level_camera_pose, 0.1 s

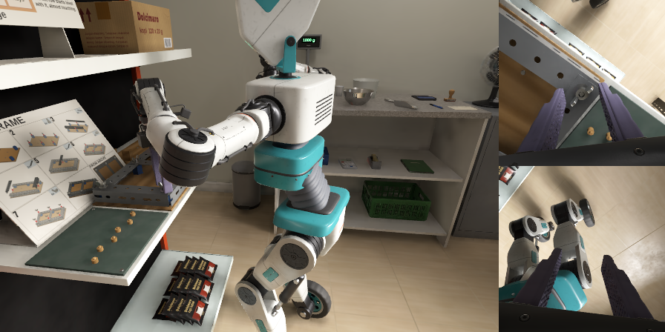R 124 328 1302, 15 96 -25, 86 0 50, 56. L -247 371 722, 0 100 0, 59 0 -81, 47. Base. Camera 435, -1 40 92, 100 1 0
R531582576515596475586500550056 L438593431500600500559500419047 B500500500

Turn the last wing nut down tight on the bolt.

L438593431500600500589500455047
